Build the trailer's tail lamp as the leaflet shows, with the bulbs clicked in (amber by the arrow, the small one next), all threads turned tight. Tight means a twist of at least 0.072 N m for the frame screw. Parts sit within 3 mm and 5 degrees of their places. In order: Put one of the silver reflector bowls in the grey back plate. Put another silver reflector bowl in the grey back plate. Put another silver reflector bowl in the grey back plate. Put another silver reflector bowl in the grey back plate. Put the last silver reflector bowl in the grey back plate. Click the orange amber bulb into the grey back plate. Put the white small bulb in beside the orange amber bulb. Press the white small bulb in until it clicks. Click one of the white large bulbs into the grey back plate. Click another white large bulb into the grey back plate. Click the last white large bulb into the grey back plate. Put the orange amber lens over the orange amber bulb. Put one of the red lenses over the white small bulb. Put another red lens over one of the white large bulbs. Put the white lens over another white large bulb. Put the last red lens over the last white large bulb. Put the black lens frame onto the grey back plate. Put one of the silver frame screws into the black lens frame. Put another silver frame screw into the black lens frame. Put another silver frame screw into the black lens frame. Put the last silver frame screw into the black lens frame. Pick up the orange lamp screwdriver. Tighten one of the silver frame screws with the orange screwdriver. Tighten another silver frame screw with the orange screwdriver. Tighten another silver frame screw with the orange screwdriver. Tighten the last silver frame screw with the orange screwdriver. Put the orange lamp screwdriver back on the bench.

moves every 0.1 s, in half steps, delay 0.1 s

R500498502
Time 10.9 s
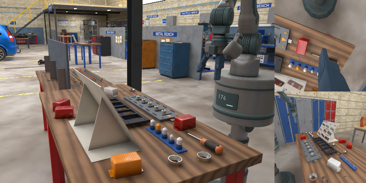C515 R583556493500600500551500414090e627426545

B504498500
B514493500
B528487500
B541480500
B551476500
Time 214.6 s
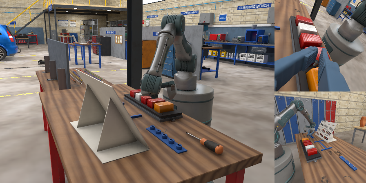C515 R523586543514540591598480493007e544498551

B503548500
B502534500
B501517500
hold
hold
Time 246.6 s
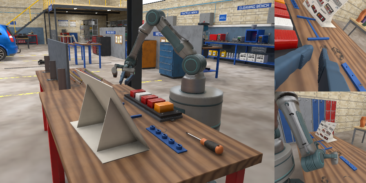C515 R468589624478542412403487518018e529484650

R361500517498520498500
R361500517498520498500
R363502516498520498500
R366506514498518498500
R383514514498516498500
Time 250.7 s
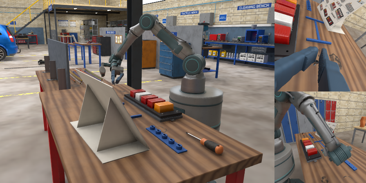C515 R464588617507545411403484484007e518491644

R608522471490468502500
R577536479492476502500
R541544490494484499500
R517540495
R504524499
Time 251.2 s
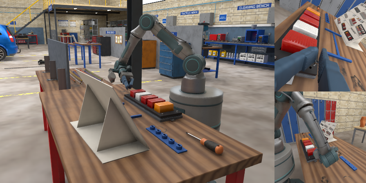C515 R484595611525540412408481465007e518491644

hold
R504498499
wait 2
R504500499
R506504497
R507508497
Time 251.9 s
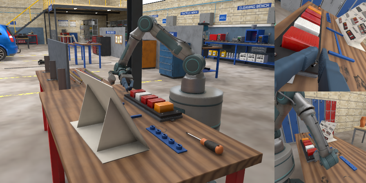C515 R484598611526540412408481465007e516494644

R505508495
R504508497
R504506497
R504506497
R503504495
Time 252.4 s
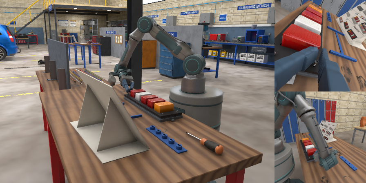C515 R485601610526540412408481465007e515496645

R502504498
R502504500
R502504500
hold
hold
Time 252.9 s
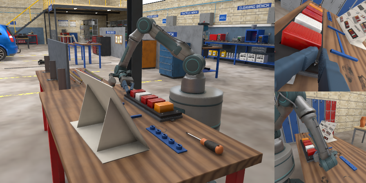C515 R485602610526540412408481465007e514496645

R504498499500500502510
hold
hold
hold
hold
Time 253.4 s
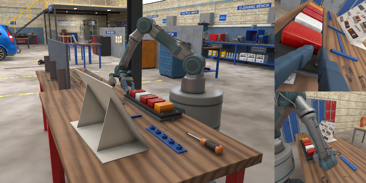C515 R485602610526540412408481465017e514496645

R500482500
R500458498
R507434484504500501500
R519420462511500502500
R535432428515500503500
R550458401517500505500
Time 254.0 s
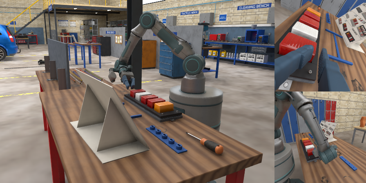C515 R486592607525543413409481464017e520487640

R561484382518500507500
R562494378520500506500
R562500378522500506500
R562500378523500506500
R562500378524500508500
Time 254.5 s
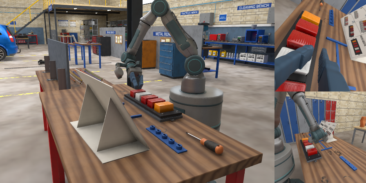C515 R500587579523558422409483461017e535469619

R562500378524500510500
R562502380524502510500
R562500380526502509500
R562500378526502507500
R562500376526500509500
